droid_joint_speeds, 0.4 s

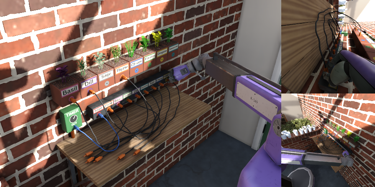R joints 36 80 289 60 -74 -155, 810 -347 90, 76 -5 -65, 7 100 0, 0, tips 16 39 121, 17 62 122, 7 32 69, -8 29 64, -17 31 56. Torso joints 709. Base. Camera -27 817 878, 58 -62 -53, -73 -68 0

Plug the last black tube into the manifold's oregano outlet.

[0.00, 0.00, 0.029, -0.01, -0.10, -0.05, 1.00, 0.002, -0.004, 0.002, -0.002, 0.006, 0.002, 0.000, 0.000, 0.000, 0.000, 0.000, 0.000, 0.000, 0.000, 0.000, 0.000, 0.000, 0.000, 0.000]
